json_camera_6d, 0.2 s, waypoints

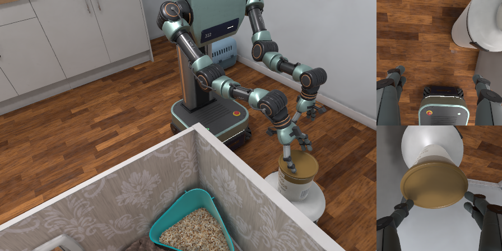R 399 114 877, 52 80 30, 63 -60 50, 99, tips 0 -59 146, 12 57 147, -12 57 147. L 502 -8 1099, 9 74 66, -83 43 -36, 126, tips 0 75 145, 12 -74 147, -12 -74 147. Camera 1277, -9 -74 -66
{"right": {"position": [0.399, 0.114, 0.877], "rotation": [-0.579, 0.072, 0.812, 0.628, -0.596, 0.501], "gripper": 0.099, "thumb": [0.000, -0.059, 0.146], "index": [0.012, 0.057, 0.147], "middle": [-0.012, 0.057, 0.147]}, "left": {"position": [0.502, -0.008, 1.099], "rotation": [0.553, 0.519, -0.652, -0.829, 0.425, -0.364], "gripper": 0.126, "thumb": [0.000, 0.075, 0.145], "index": [0.012, -0.074, 0.147], "middle": [-0.012, -0.074, 0.147]}}

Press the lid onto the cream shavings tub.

{"right": {"position": [0.400, 0.116, 0.878], "rotation": [-0.579, 0.072, 0.812, 0.628, -0.596, 0.501], "gripper": 0.092, "thumb": [0.000, -0.057, 0.147], "index": [0.012, 0.054, 0.147], "middle": [-0.012, 0.055, 0.147]}, "left": {"position": [0.502, -0.008, 1.099], "rotation": [0.553, 0.518, -0.653, -0.828, 0.425, -0.364], "gripper": 0.126, "thumb": [0.000, 0.075, 0.145], "index": [0.012, -0.074, 0.147], "middle": [-0.012, -0.074, 0.147]}}
